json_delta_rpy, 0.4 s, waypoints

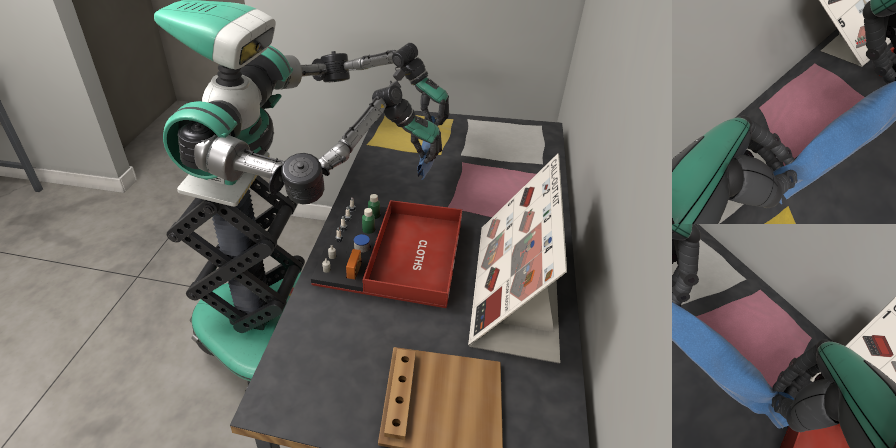R 584 62 161, 0 8 -100, 99 16 1, 0, tips 16 42 123, 21 58 126, 4 57 125, -13 51 122, -28 53 109. L 583 246 162, 0 -8 -100, -98 18 -1, 0, tips 17 -42 123, 23 -57 126, 4 -57 125, -12 -50 122, -28 -52 109. Base. Camera 722 -1254 975, -23 74 -63, 96 26 -5

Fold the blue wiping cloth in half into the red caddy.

{"right": {"position": {"x": 20.6, "y": 0.2, "z": -56.8}, "rotation": {"roll": 0.0, "pitch": -0.1, "yaw": 0.0}, "thumb": {"thumb_x": 2.5, "thumb_y": 23.2, "thumb_z": -11.1}, "index": {"index_x": -0.4, "index_y": -16.5, "index_z": -6.4}, "middle": {"middle_x": -0.2, "middle_y": -6.4, "middle_z": -3.4}, "ring": {"ring_x": 0.0, "ring_y": -0.2, "ring_z": 0.0}, "little": {"little_x": 0.1, "little_y": 0.0, "little_z": 0.0}}, "left": {"position": {"x": 21.5, "y": -1.3, "z": -57.6}, "rotation": {"roll": -0.2, "pitch": 0.1, "yaw": 0.1}, "thumb": {"thumb_x": 0.7, "thumb_y": -23.2, "thumb_z": -11.1}, "index": {"index_x": -3.2, "index_y": 15.5, "index_z": -6.4}, "middle": {"middle_x": 0.3, "middle_y": 7.8, "middle_z": -3.5}, "little": {"little_x": 0.0, "little_y": -1.0, "little_z": 0.0}}, "base": {"forward": 0.1, "left": 0.4, "turn_left": 0.0}}
